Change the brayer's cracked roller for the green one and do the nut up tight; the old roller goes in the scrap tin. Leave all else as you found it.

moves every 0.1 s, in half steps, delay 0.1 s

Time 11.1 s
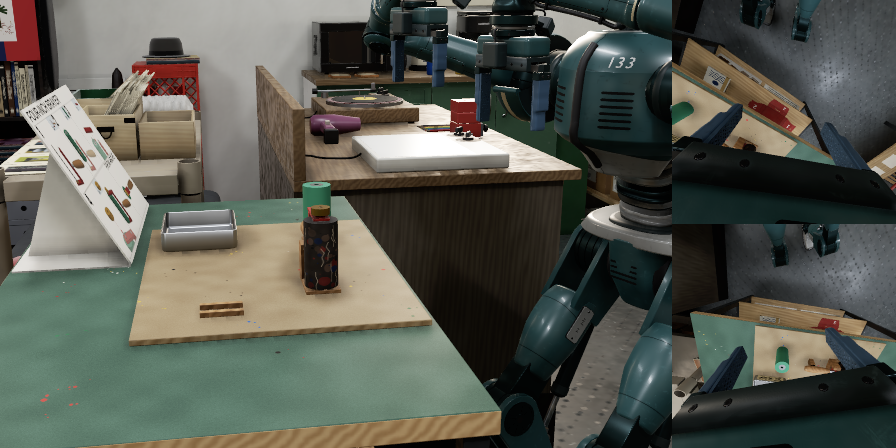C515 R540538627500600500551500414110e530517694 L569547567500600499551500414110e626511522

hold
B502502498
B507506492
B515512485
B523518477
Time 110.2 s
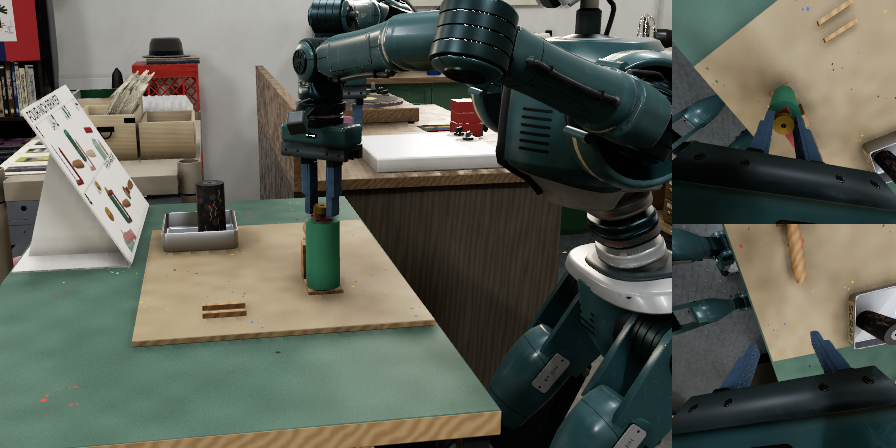C515 R502563608500600500401500485072e529511678 L498576547499600499430500572027e541514485

L503502499499610497500e496516495
L501502498498610499500
L501502498499608497500
L502502497499608497500
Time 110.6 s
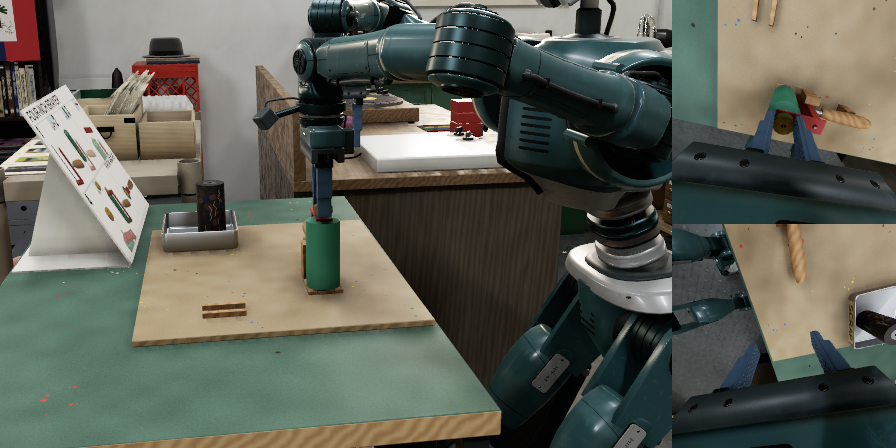C515 R502563608500600500401500485072e529511678 L498576547499600499502501600027e540517485

L502502497499608497500e498514496
L502502497500608500500
L502502497498610499500
L501502498498608499500
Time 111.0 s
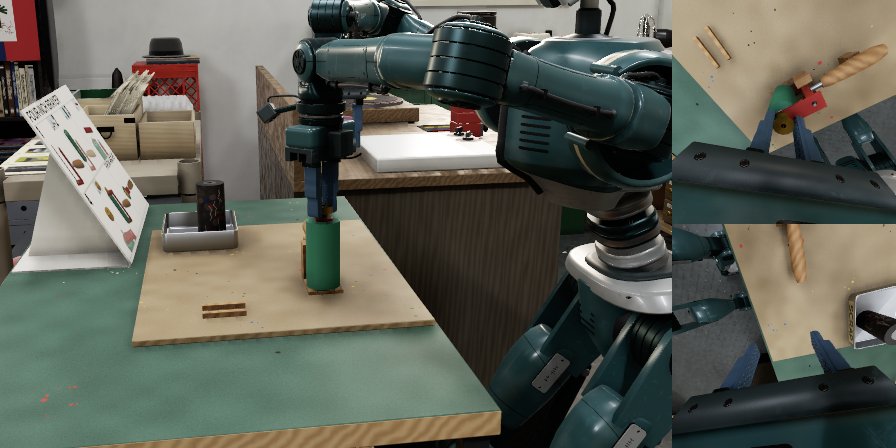C515 R502563608500600500401500485072e529511678 L498576547499600499572501570027e539520484

L501502498498610499500e497508501
L502502497499608497500
L500502496499608497500
L500502496498608499500
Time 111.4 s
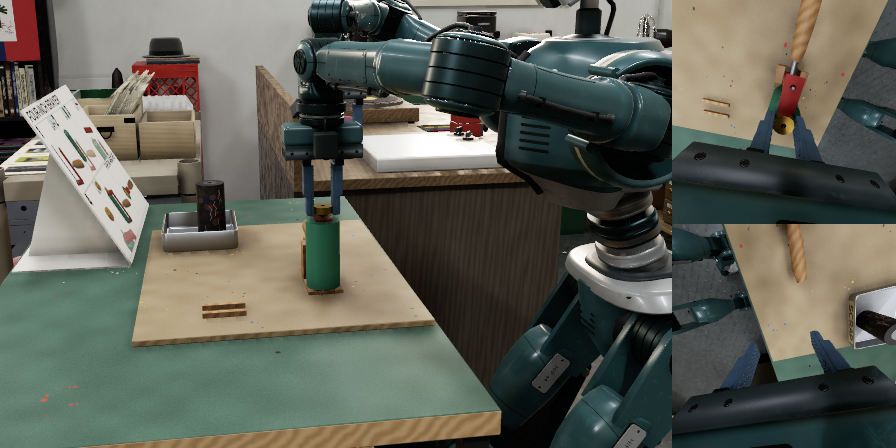C515 R502563608500600500401500485072e529511678 L498576547499600499600501498027e539523484

L501502498498608499500
L501502498498608499500
L499502497499608497500e496508502
L500502496499608497500
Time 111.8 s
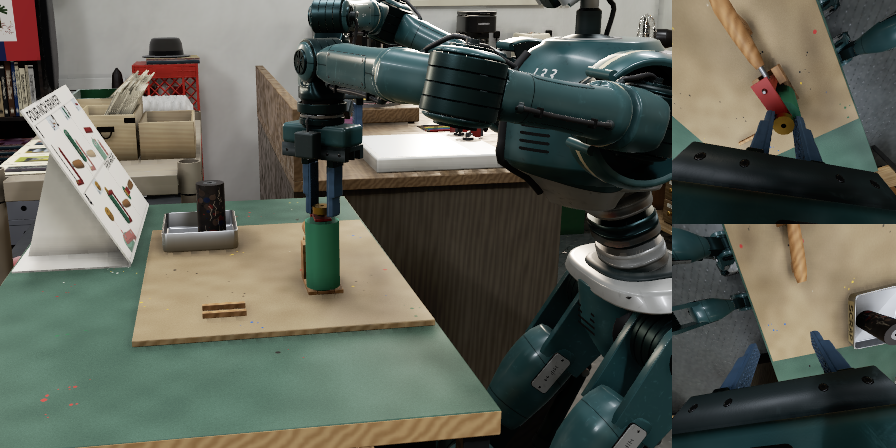C515 R502563608500600500401500485072e529511678 L498576547499600499569500427027e538525483

L500502496498608499500
L499502497498610499500
L499502497498608499500
L499502497498608499500e499502502
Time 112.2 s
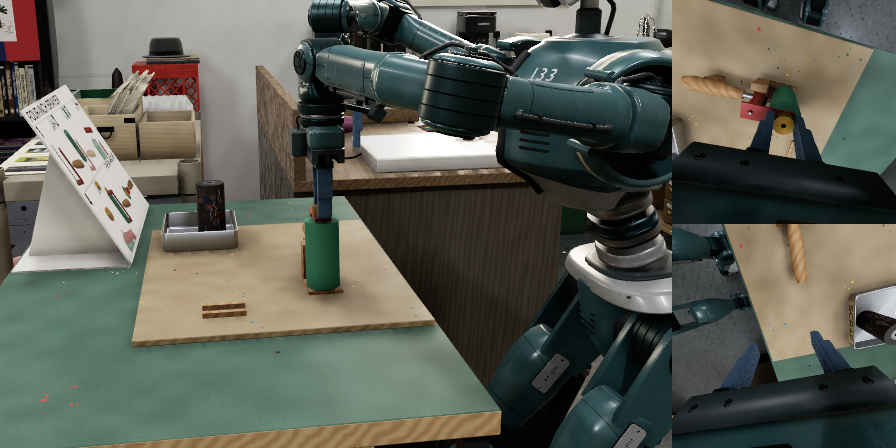C515 R502563608500600500401500485072e529511678 L498576547499600500497500400027e538528483

L499502497498606499500
L501502498498574499500
L500502500497532501500
hold
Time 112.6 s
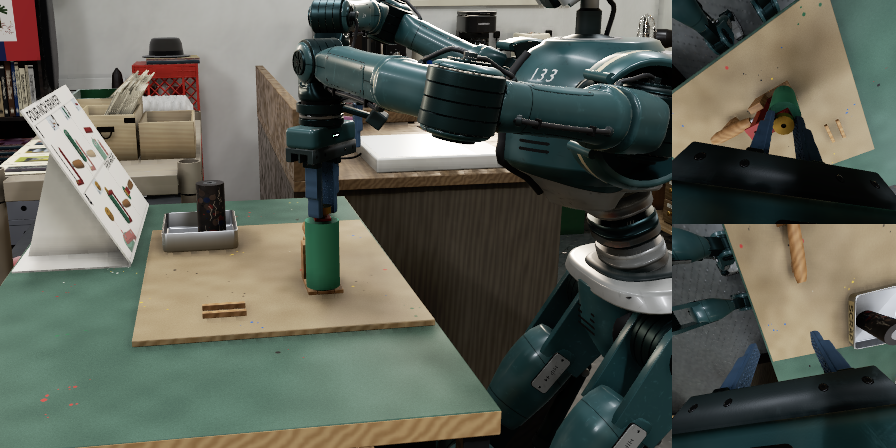C515 R502563608500600500401500485072e529511678 L498576546500600500440499420027e538528483

hold
L498502499500498500515
L498502499500498500509
hold
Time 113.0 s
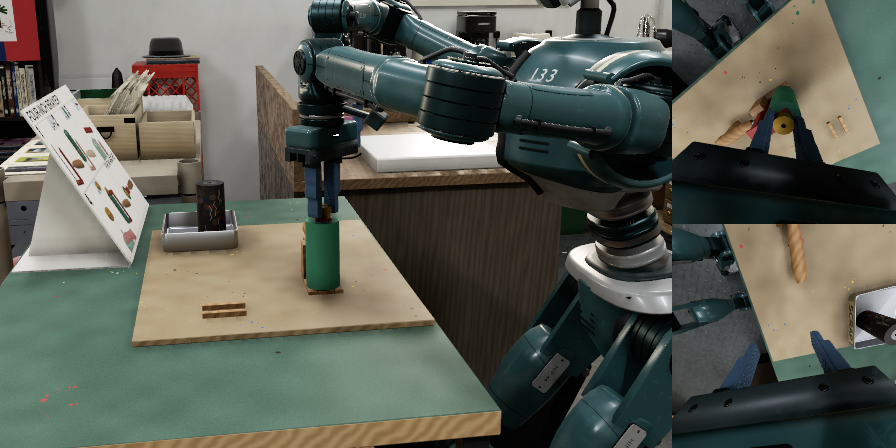C515 R502563608500600500401500485072e529511678 L498576546500600499439499421036e538529483

hold
L500500500498498499500
L500500500500466500500
L500500500500422500500
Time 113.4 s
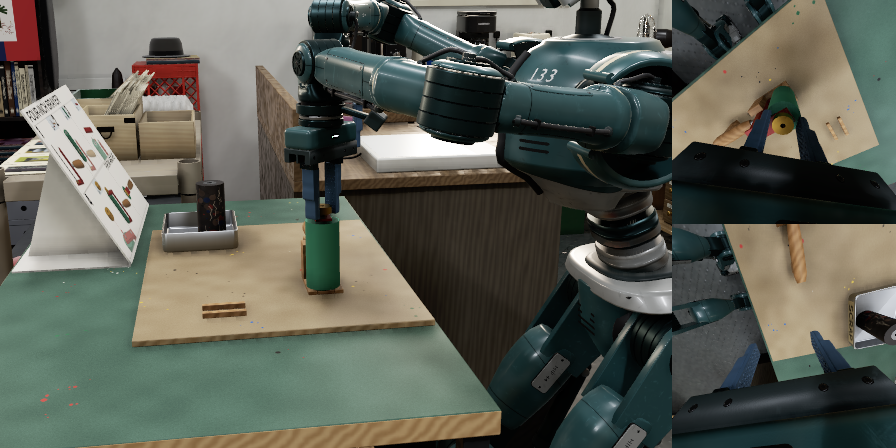C515 R502563608500600500401500485072e529511678 L498576546500600499447499415036e538528483

L500498500499398502500
L500498500499392502500
L500500500500392500500
L500500500500390500500e502488501
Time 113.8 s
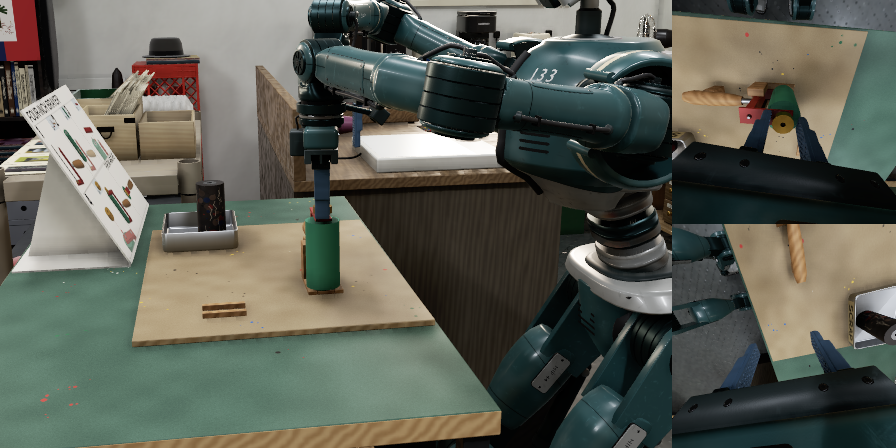C515 R502563608500600500401500485072e529511678 L498576546500600499520499402036e538527483

L500500500500390500500
L500498500499392502500
L500500500499392502500
L500500500502392501500e504482500
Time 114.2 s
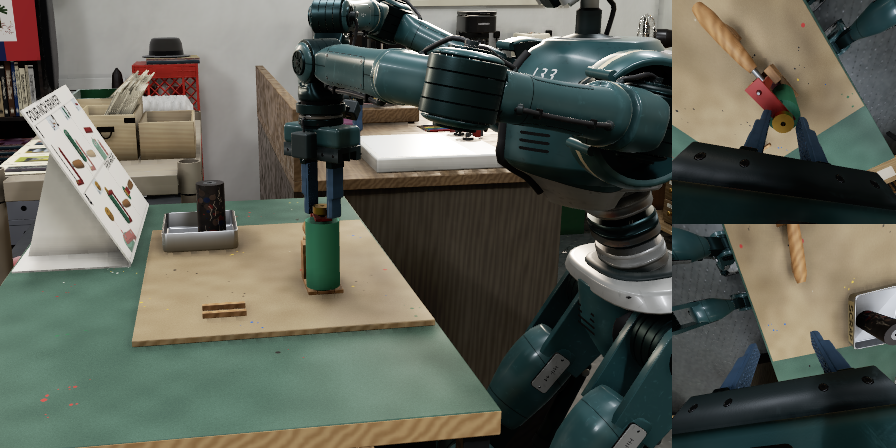C515 R502563608500600500401500485072e529511678 L498576546500600498583499445036e538525484

L500500500502390501500
L500498500500390500500
L502500501500392500500
L500500500499392502500
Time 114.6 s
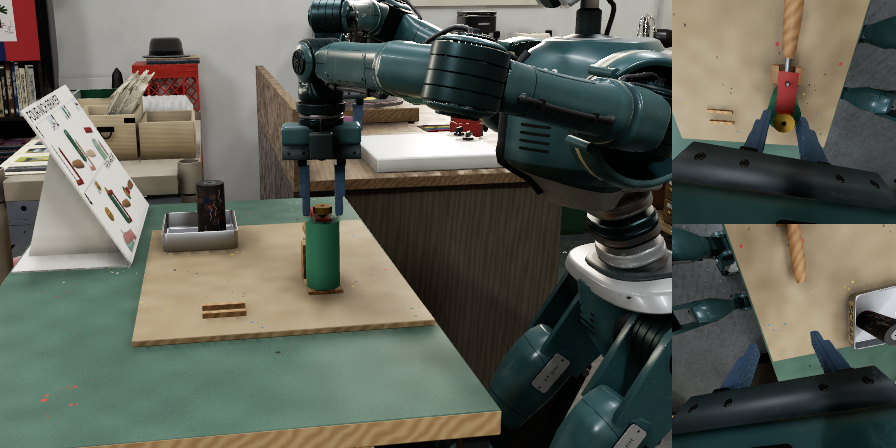C515 R502563608500600500401500485072e529511678 L498576546500600499598500521036e539522484

L500500500499392502500
L500498500500392500500
L500500500500392500500
L500500500500392500500e505480503
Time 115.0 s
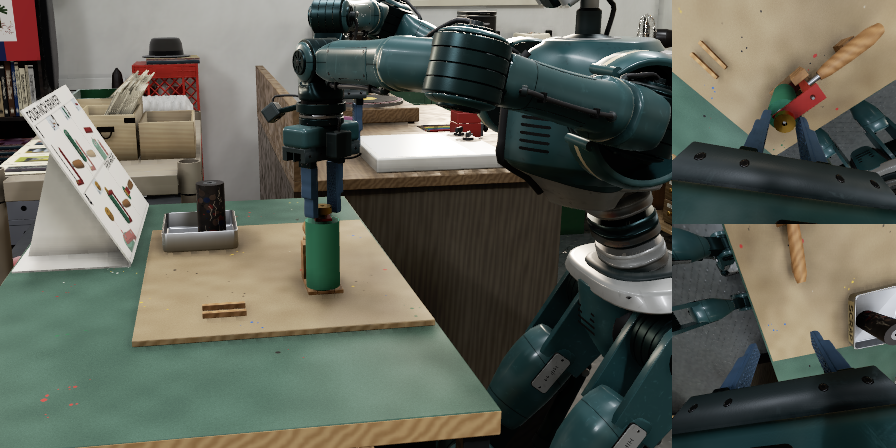C515 R502563608500600500401500485072e529511678 L498576546500600499554501584036e539519484

L500500500499392502500
L500498500499392502500
L500498500500392500500
L500500500500390500500
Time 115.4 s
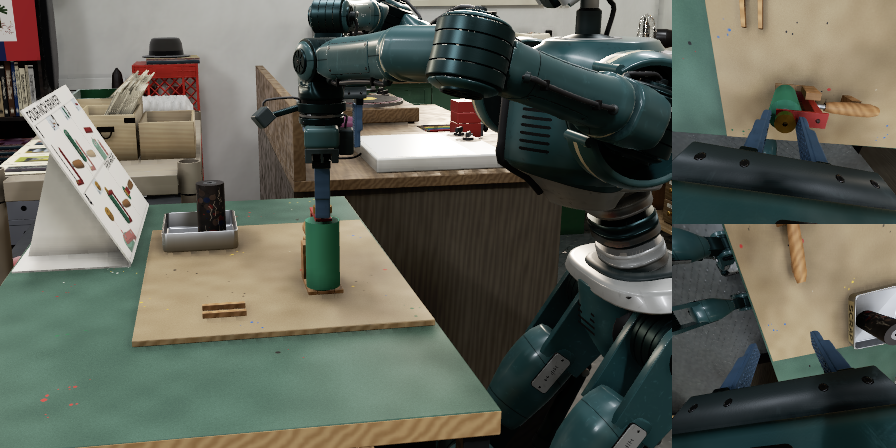C515 R502563608500600500401500485072e529511678 L498576547500600499479501598036e540516485

L498500499500390500500
L500500500499392502500
L500500500499392502500e508474507
L500498500500392500500
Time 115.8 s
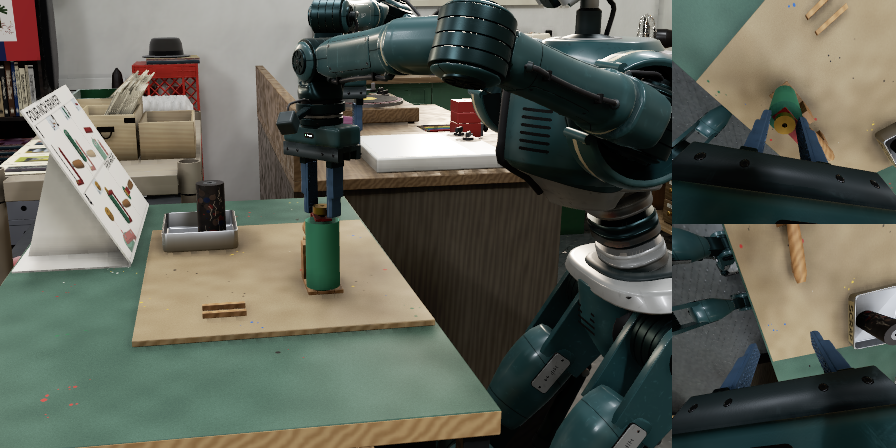C515 R502563608500600500401500485072e529511678 L498576546499600498416500554036e541512486

L500498500500392500500
L500500500500394500500
L500500500500426500500
L500500500500468500500
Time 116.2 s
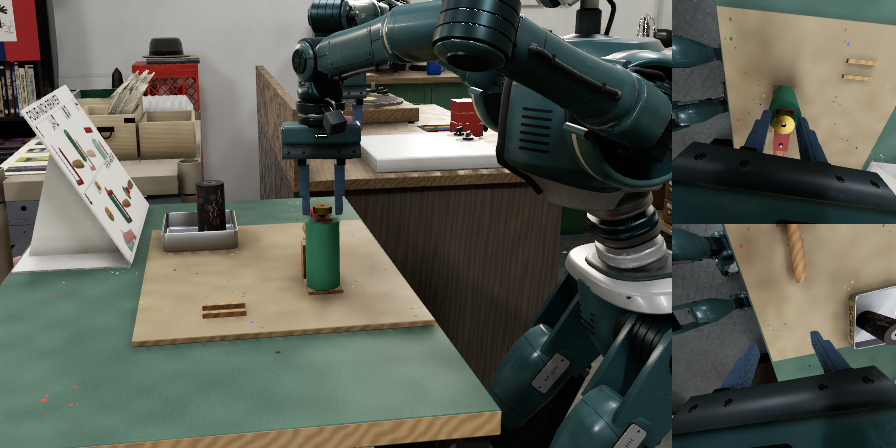C515 R502563608500600500401500485072e529511678 L498576547500600499401500487036e542508488

hold
hold
L500500500500502500476
hold
hold
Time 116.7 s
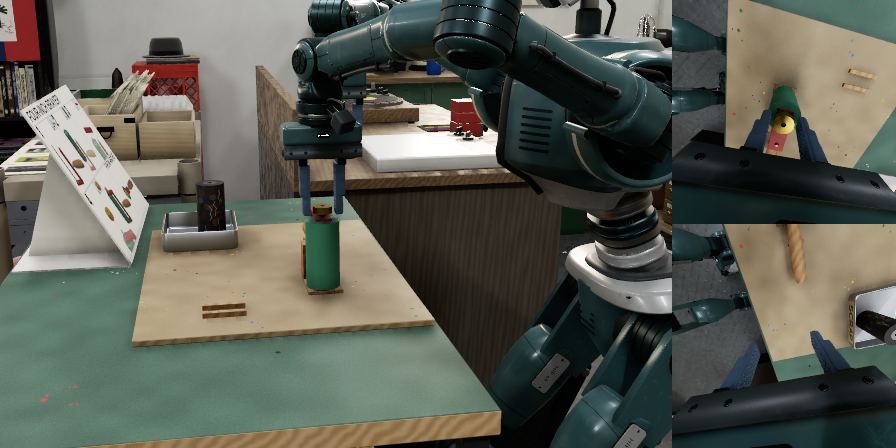C515 R502563608500600500401500485072e529511678 L498576547500600499401500485030e542508488

hold
L500500500500502500500
L500500500500534500500
L500500500500578500500
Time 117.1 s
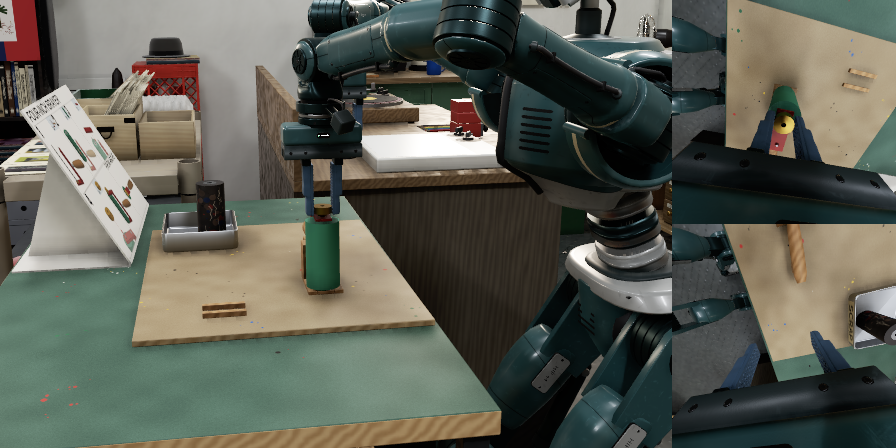C515 R502563608500600500401500485072e529511678 L498576547500600499401500488026e542508487

L500500500500602500500
L500500500500608500500
L500500500500608500500
L503500499501610498500e497514494
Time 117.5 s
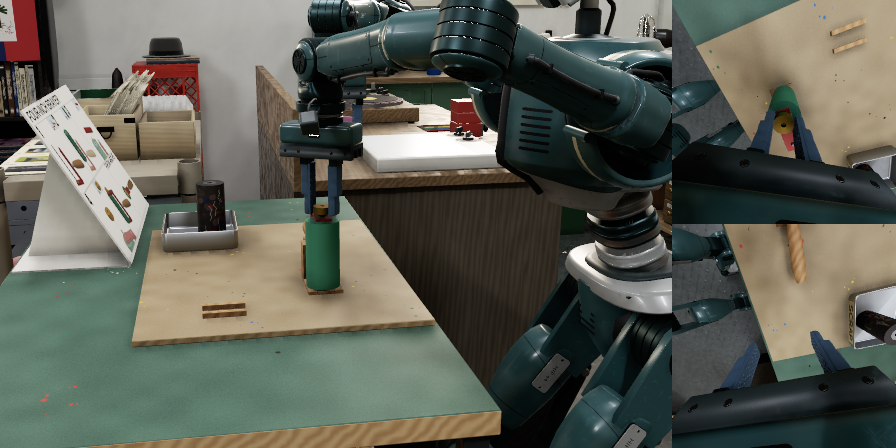C515 R502563608500600500401500485072e529511678 L498576547499600499412500548026e541512486

L503500499501610498500
L503500499499608497500
L501500498499608497500
L501500498499608497500
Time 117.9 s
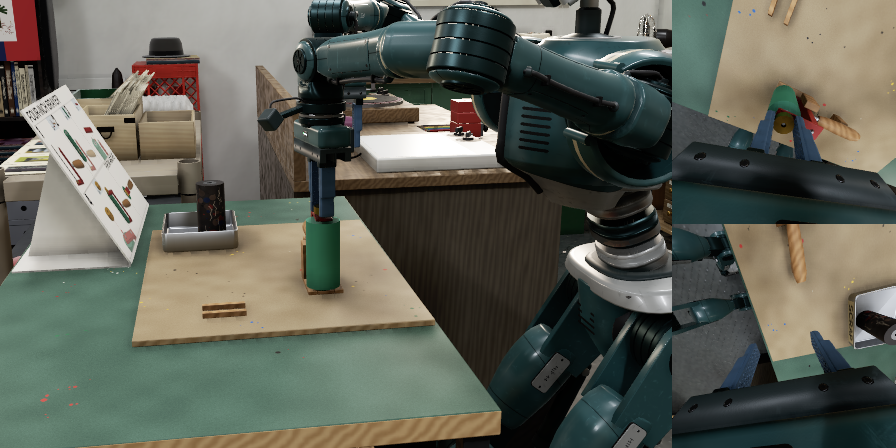C515 R502563608500600500401500485072e529511678 L498576547499600499482501598026e540516485

L502500497498608499500
L502500497498610499500e499510497
L502500497499610497500
L502500497499608497500
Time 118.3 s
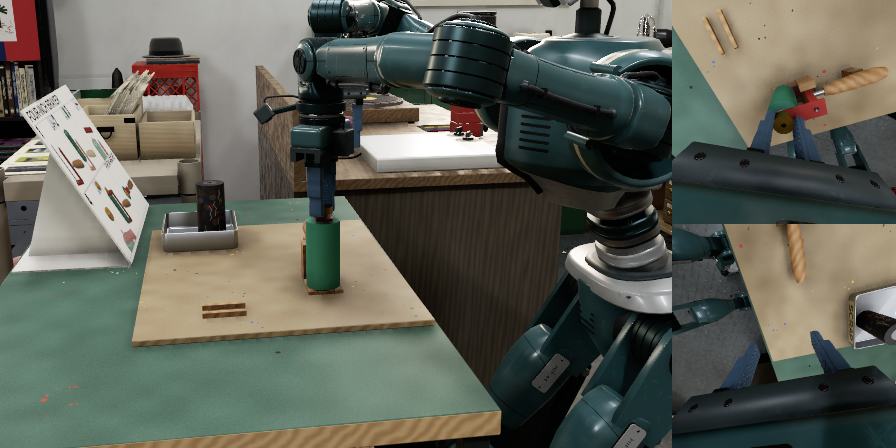C515 R502563608500600500401500486072e529511678 L498576547499600499557501582026e539519484

L502500497498608499500
L502500497498608499500
L501500498498608499500e498508499
L501500498498608499500
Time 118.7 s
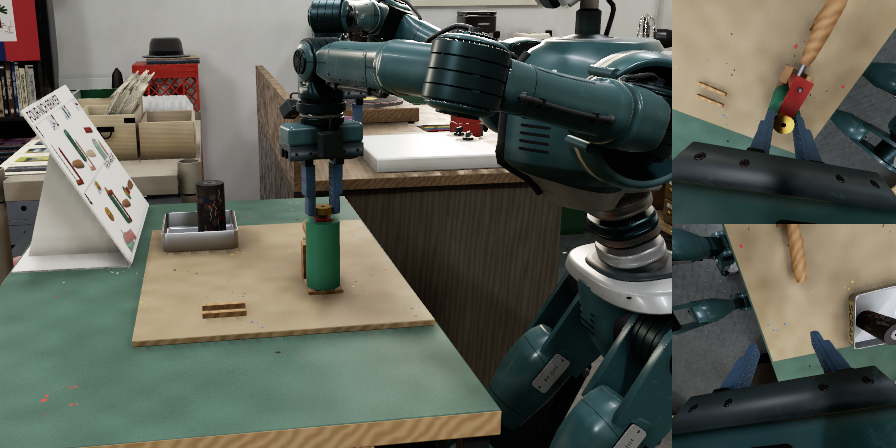C515 R502563608500600500401500485072e529511678 L498576547499600499598501518026e539522484

L501500498498610499500
L500500496499610497500
L500500496499608497500
L502500497498608499500e498508499
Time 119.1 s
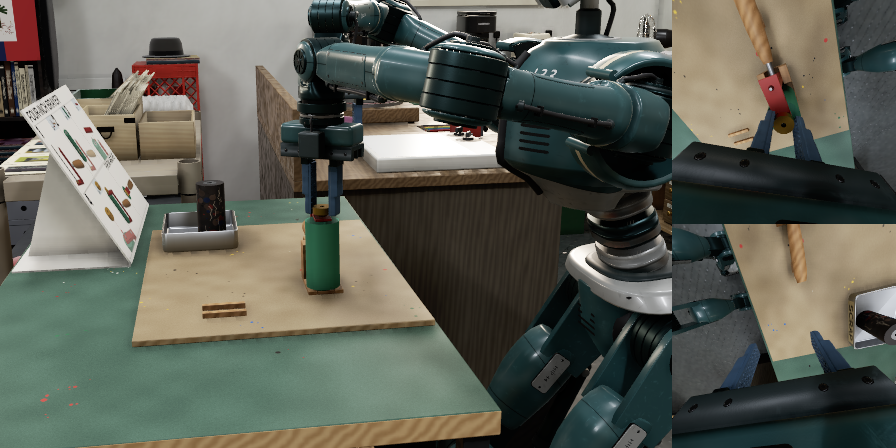C515 R502563608500600500401500485072e529511678 L498576547499600499582500442026e538525483

L501500498498608499500
L499500497498608499500
L499500497498610499500
L499500497498610499500e499502502
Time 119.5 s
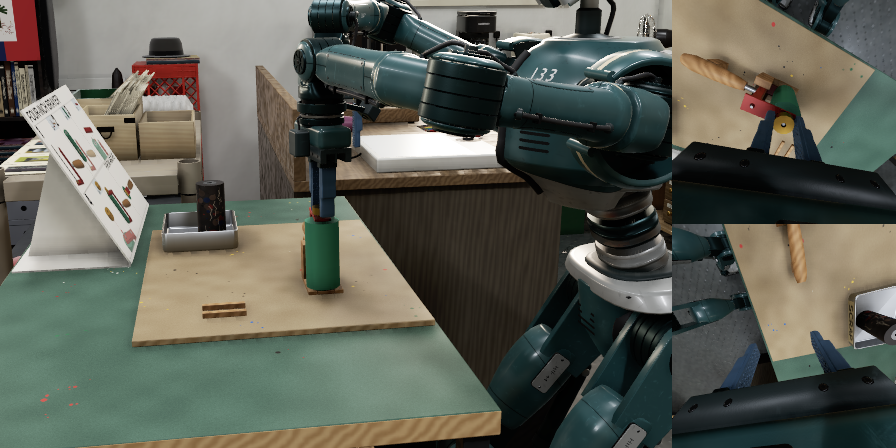C515 R502563608500600500401500485072e529511678 L498576547499600500517500401026e538528483

L499500497498608499500
L501500498498606499500
L501500498497574501500
L501500498497532501500
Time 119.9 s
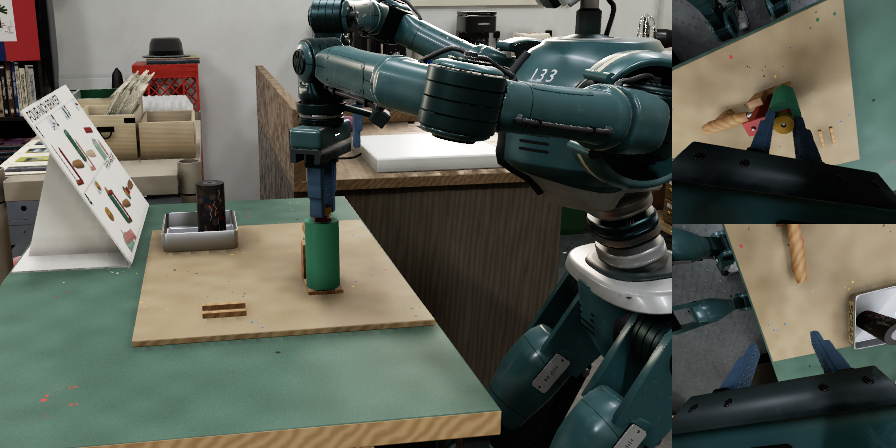C515 R502563608500600500401500485072e529511678 L498576547500600500445500417026e538529483

hold
L498500499498500499500
hold
hold
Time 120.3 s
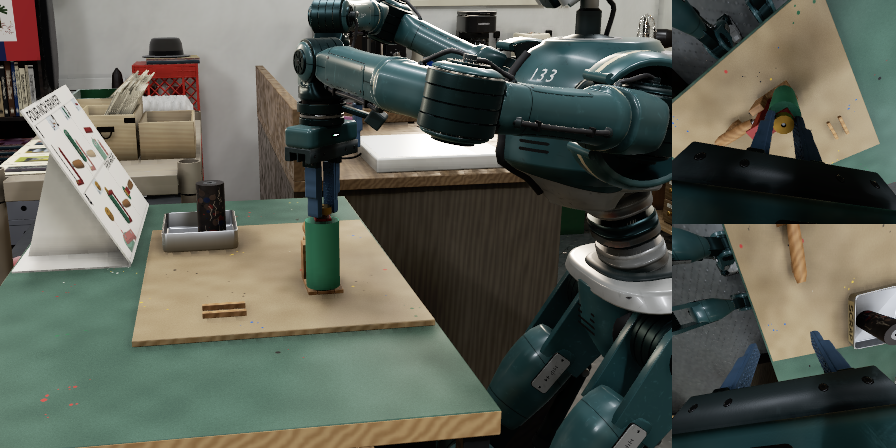C515 R502563608500600500401500485072e529511678 L498576547500600500439500421026e538529483

L500500500497500501514
L501500498497500501510
hold
hold
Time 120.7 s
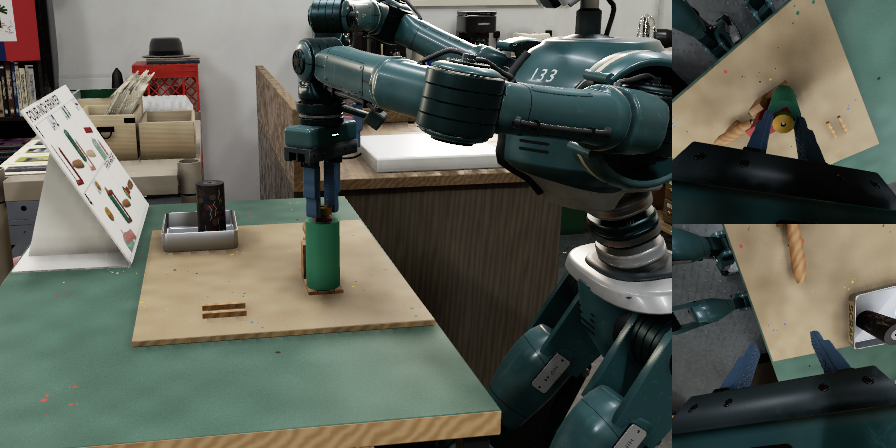C515 R502563608500600500401500485072e529511678 L498576546500600499439499421036e538529483

L499500502500498500500
L499500502500464500500
L500500500500422500500
L500500500500398500500
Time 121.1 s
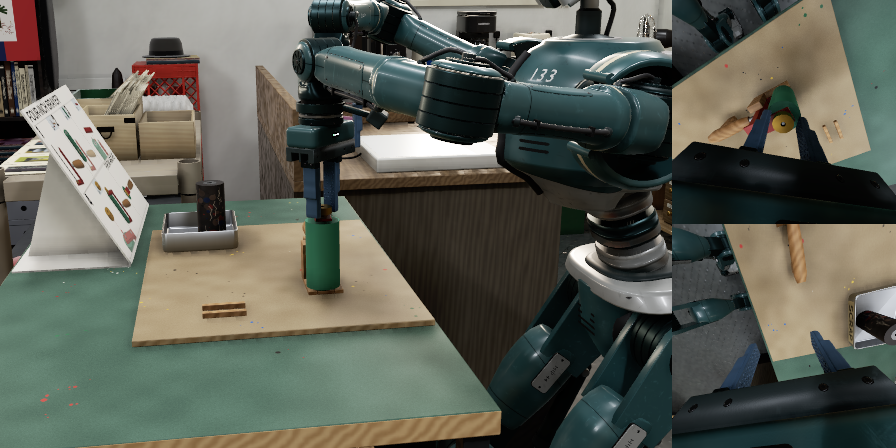C515 R502563608500600500401500485072e529511678 L498576546500600499463499407036e537528483

L500500500500394500500e503486499
L500500500499392502500
L500500500499390502500
L500500500502392501500
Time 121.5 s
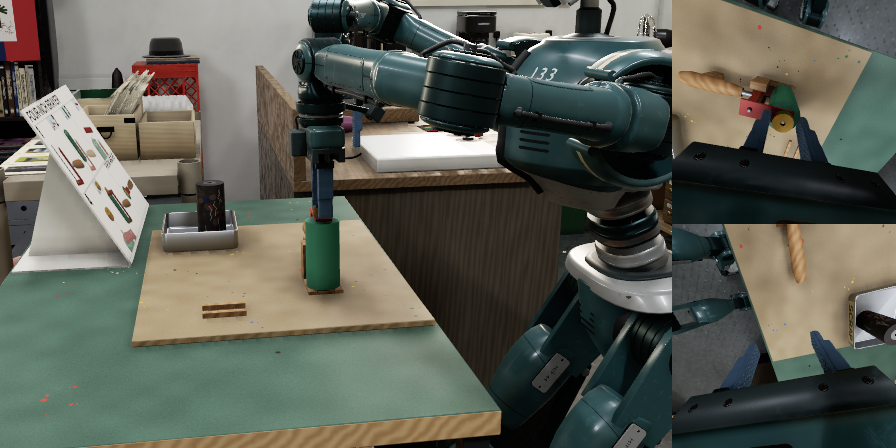C515 R502563608500600500401500485072e529511678 L498576546500600498539498408036e538526484

L500500500502392501500
L500500500500392500500
L500500500499392502500e503484502
L500498500499392502500
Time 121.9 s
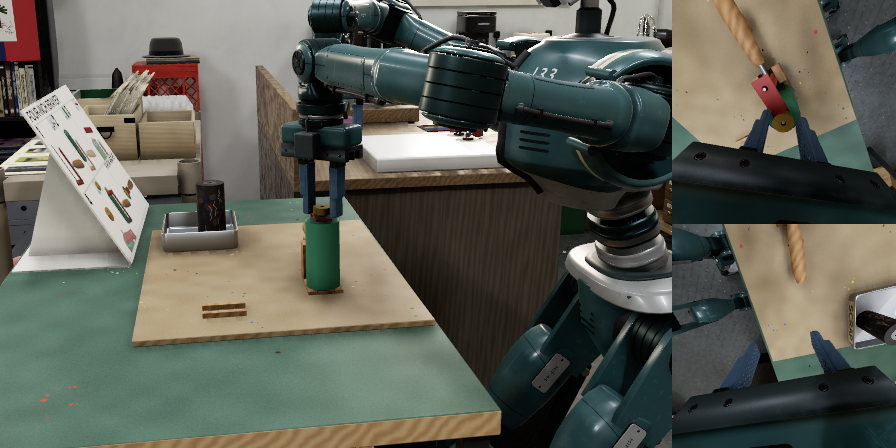C515 R502563608500600500401500486072e529511678 L498576546500600499593500462036e538524484

L500498500500392500500
L500500500500392500500
L500500500500390500500
L500500500499392502500e503482502
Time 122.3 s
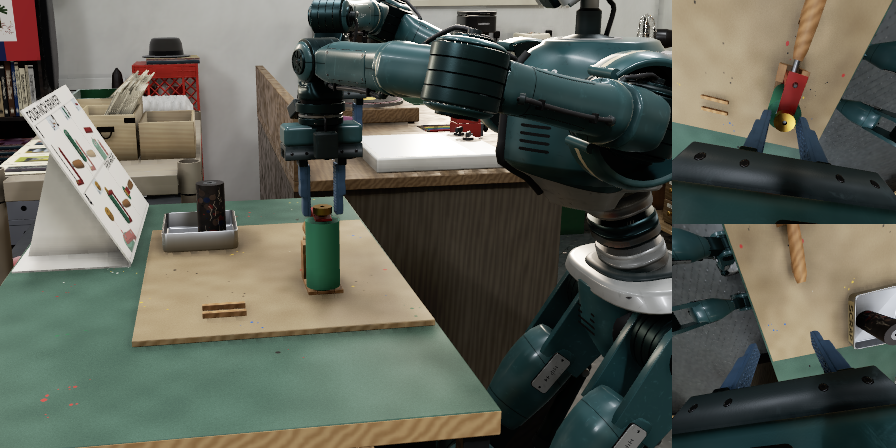C515 R502563608500600500401500485072e529511678 L498576546500600499592500539036e539522484

L500498500499392502500
L500500500500392500500
L500500500502390501500
L500500500499390502500
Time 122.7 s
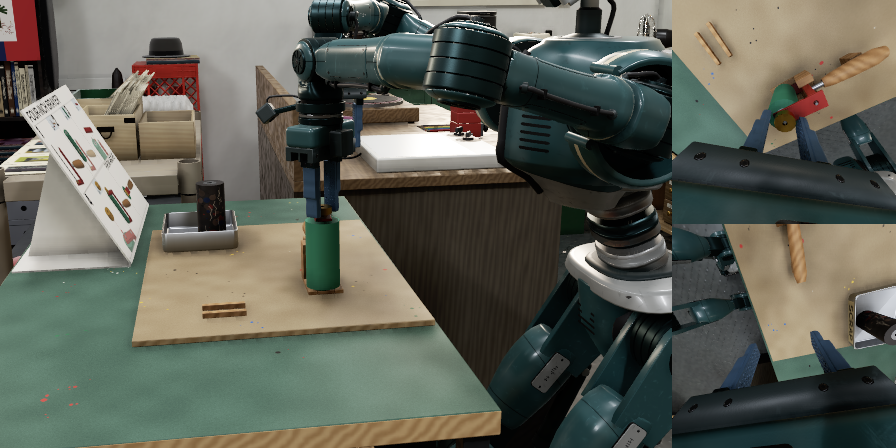C515 R502563608500600500401500485072e529511678 L498576546500600499537501593036e540519484

L500500500499392502500
L500500500500392500500e506478506
L500500500500390500500
L500498500500392500500
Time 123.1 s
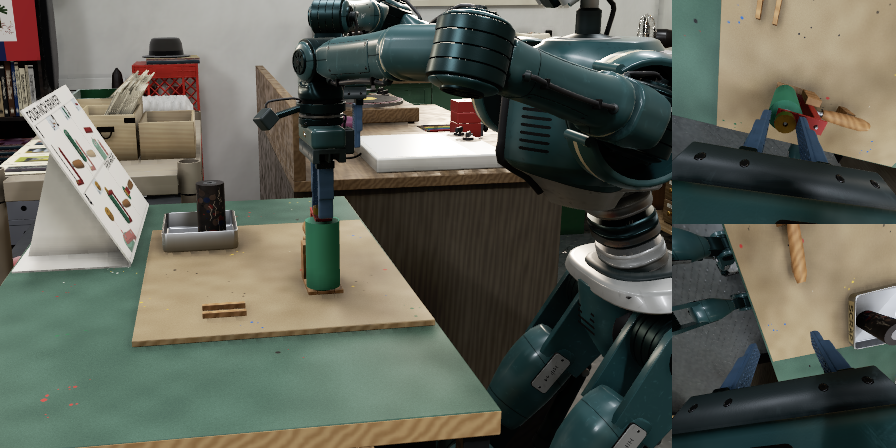C515 R502563608500600500401500486072e529511678 L498576546500600499460501592036e540515485

L500498500500392500500
L500500500499392502500
L500500500499392502500
L500500500500392500500
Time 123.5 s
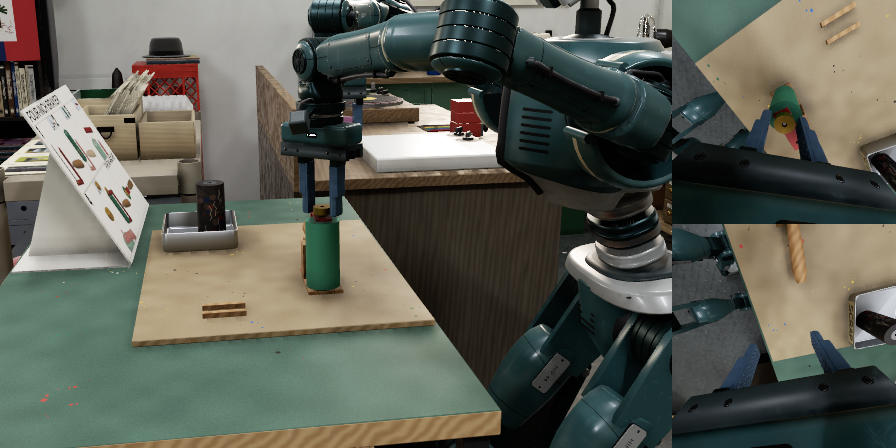C515 R502563608500600500401500485072e529511678 L498576547499600499407500537036e541511486

L500500500500394500500
L500500500500426500500
L500500500500468500500
hold
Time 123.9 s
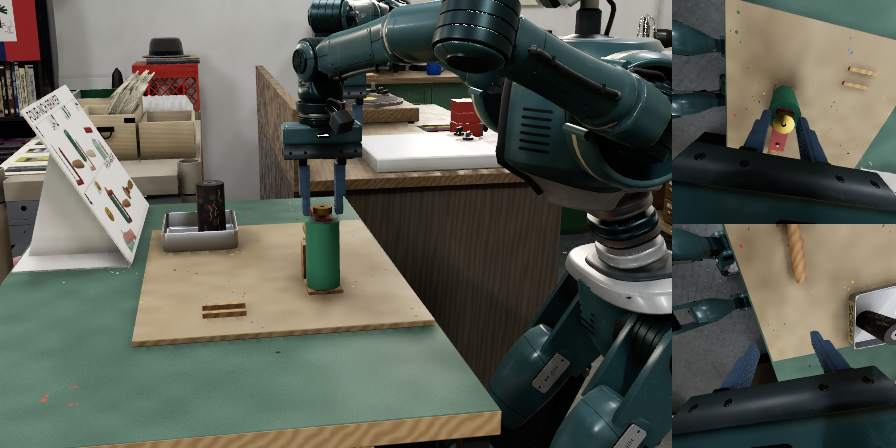C515 R502563608500600500401500485072e529511678 L498576547500600499401500485036e542509487

hold
L500500500500502500476
hold
hold
hold
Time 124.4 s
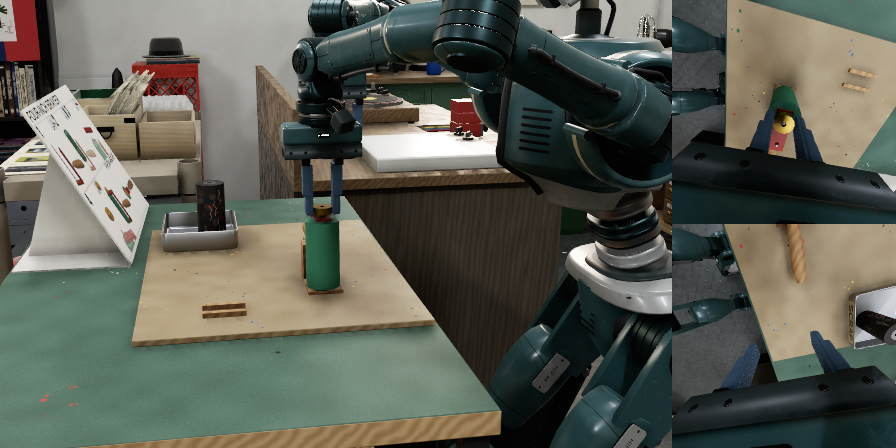C515 R502563608500600500401500485072e529511678 L498576547500600499401500485027e542509487

L500500500500502500500
L500500500500534500500
L500500500500578500500e499508495
L500500500500602500500
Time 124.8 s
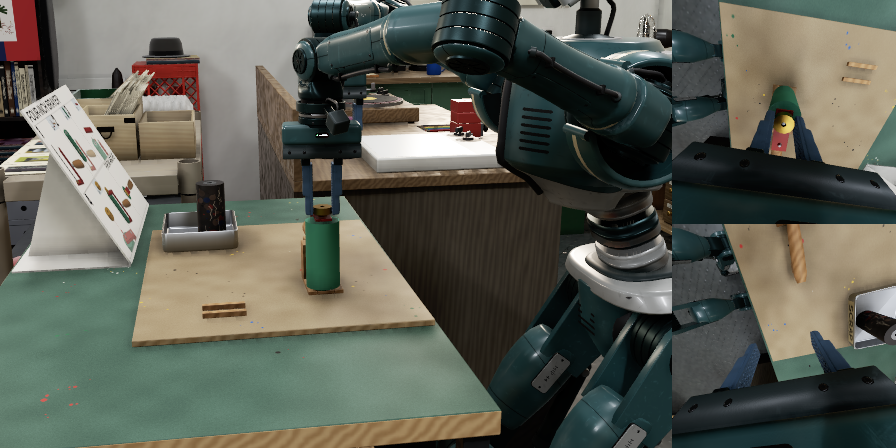C515 R502563608500600500401500485072e529511678 L498576547499600499401500512027e542510487

L500500500501608498500
L501500498501608498500
L503500499501608498500
L503500499498610499500
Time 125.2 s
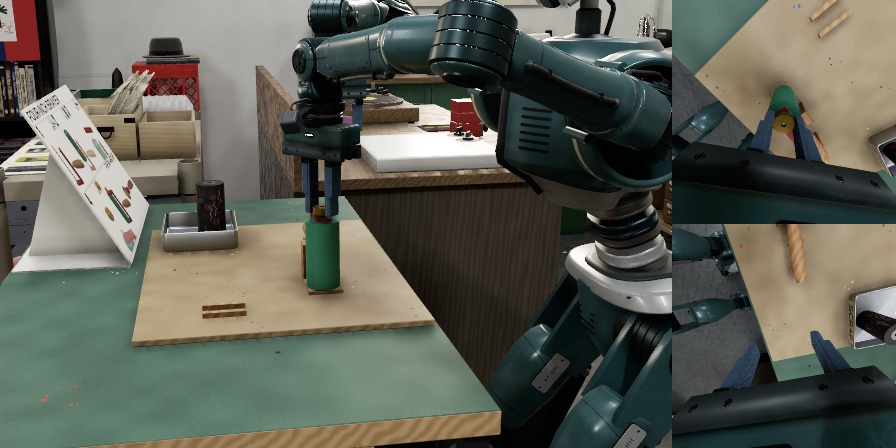C515 R502563608500600500401500485072e529511678 L498576547499600499438500578027e541514485

L503500499498608499500
L501500498498608499500e497512498
L502500497499610497500
L502500497499610497500
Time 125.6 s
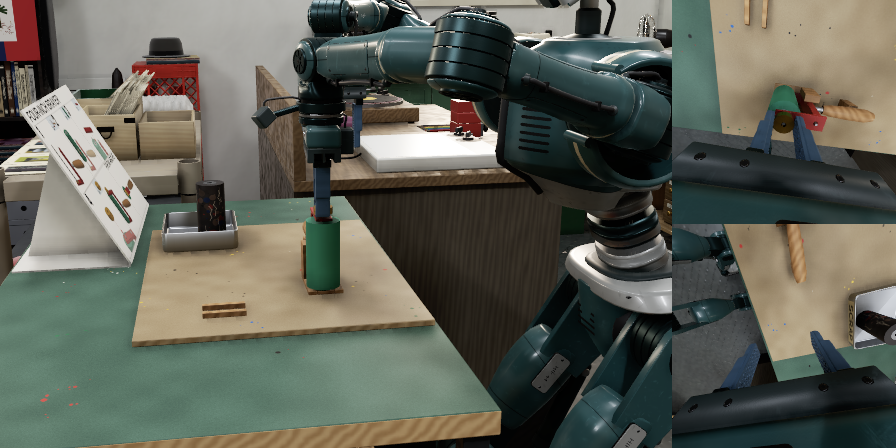C515 R502563608500600500401500485072e529511678 L498576547499600499512501599027e540517484

L502500497498608499500
L501500498498608499500
L501500498498610499500e498508499
L502500497498608499500
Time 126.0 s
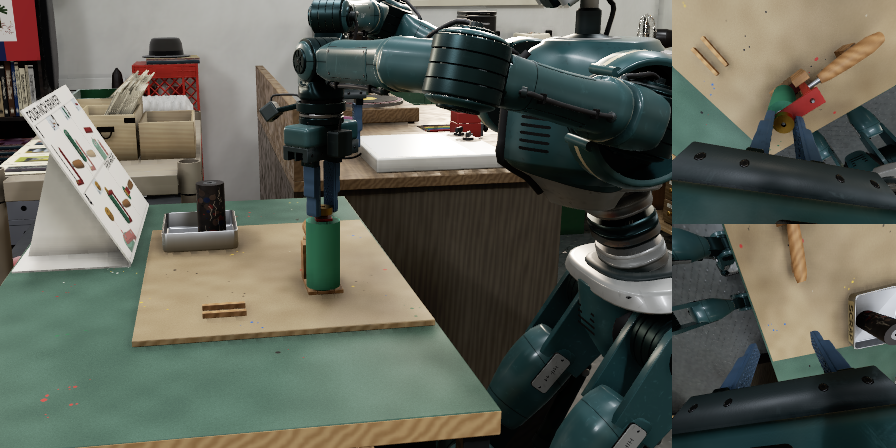C515 R502563608500600500401500485072e529511678 L498576547499600499579501561027e539521484

L502500497498608499500
L502500497498608499500
L499500497498610499500
L499500497499610497500e497508501
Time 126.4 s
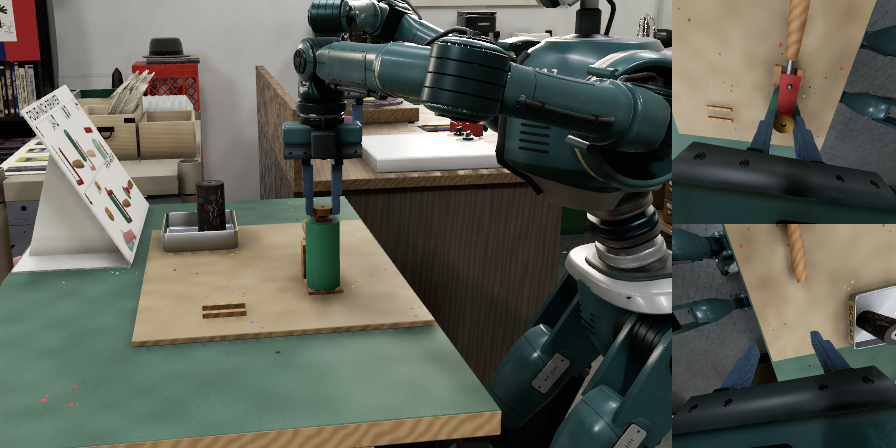C515 R502563608500600500401500485072e529511678 L498576547499600499599501487027e539524483

L501500498499608497500
L501502498498608499500
L501502498498608499500
L502502497498608499500
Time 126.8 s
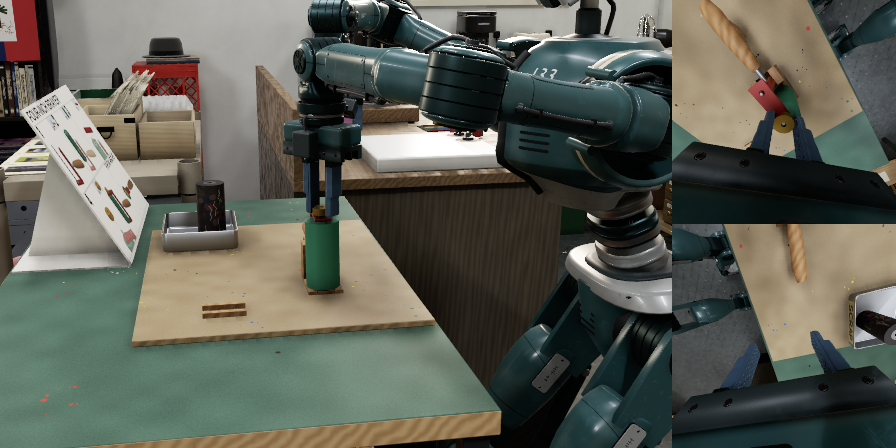C515 R502563608500600500401500485072e529511678 L498576547499600499561500421027e538526483

L500500496499608497500
L499500497499608497500e500502500
L499502497498610499500
L501502498498610499500
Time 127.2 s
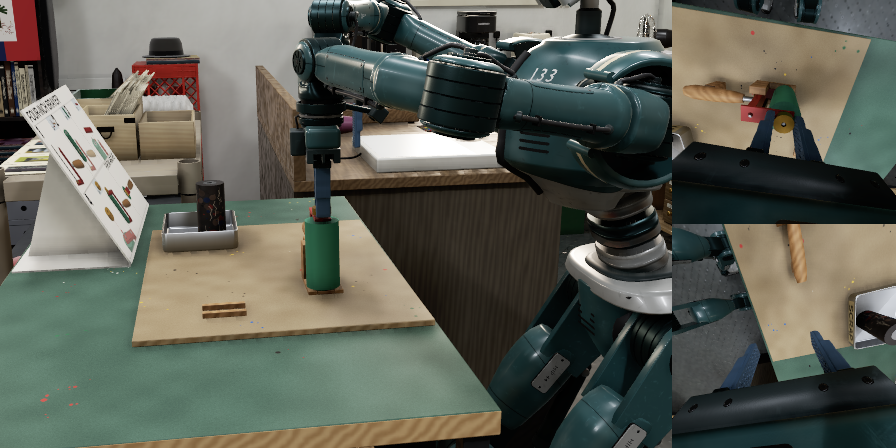C515 R502563608500600500401500485072e529511678 L498576547500600500486500401027e538527483

L501502498498606499500
L498502499498572499500
L498500499498530499500
hold
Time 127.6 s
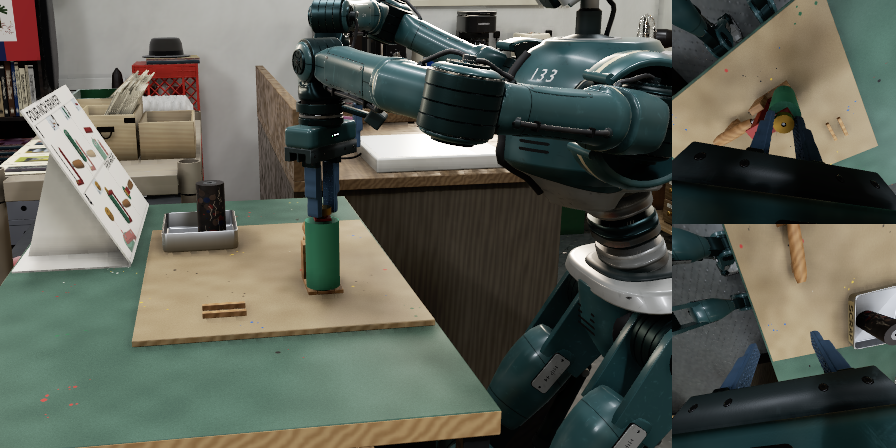C515 R502563608500600500401500485072e529511678 L498576546500600499439500421027e537529483

L500502500499502502500
hold
hold
L498500499500500500514
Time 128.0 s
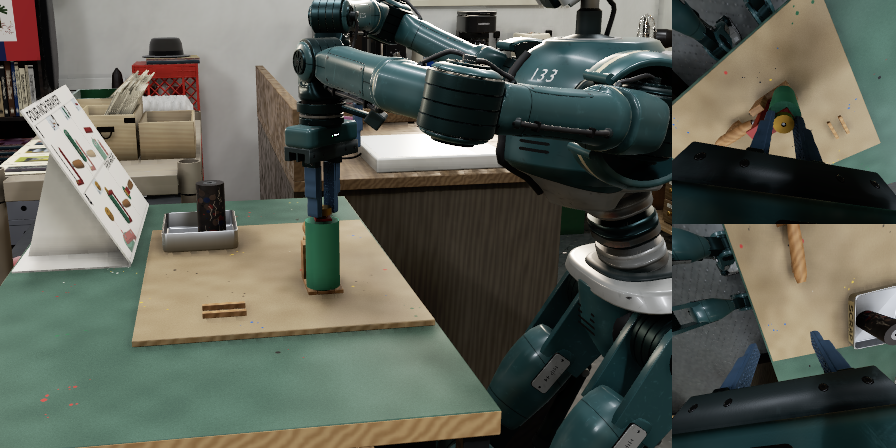C515 R502563608500600500401500485072e529511678 L498576547500600499438499421027e537529483

L498500499500500500509
hold
hold
L502500501499496502500
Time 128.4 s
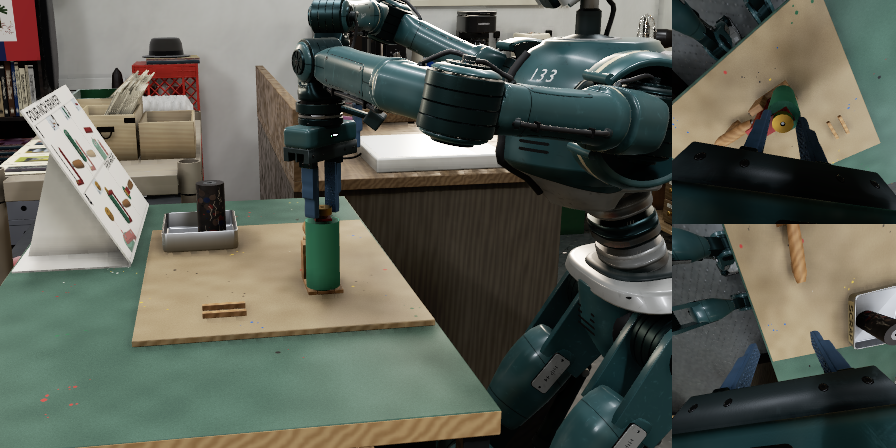C515 R502563608500600500401500485072e529511678 L498576546500600499438499421036e537529483

L502500501499464502500
L500500500500424500500
L500500500500400500500
L500500500500392500500e502486501
